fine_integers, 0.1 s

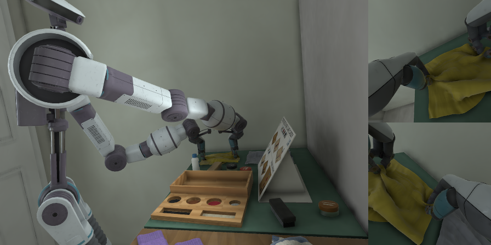R 857 194 20, 2 0 -100, 45 89 1, 0, tips 22 46 151, 25 67 152, 9 56 78. L 686 288 20, 6 -2 -100, -50 -86 -1, 0, tips 22 -64 150, 23 -86 154, 9 -54 86. Base. Camera 72 -1059 475, 36 92 -15, 92 -38 -13
85712,19447,1974,7277,30370,71,0,2229,4649,15088,2511,6697,15209,895,5586,7840,68589,28805,1962,30273,-8204,917,0,2238,-6447,14996,2259,-8561,15386,869,-5430,8575,0,0,0

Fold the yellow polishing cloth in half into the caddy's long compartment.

85827,19554,2122,7279,30378,65,0,2251,5030,14954,2523,6331,15077,895,5588,7828,68534,28713,2011,30234,-8203,875,25,2250,-6825,14843,2366,-7816,15251,869,-5429,8254,-10,1,-1
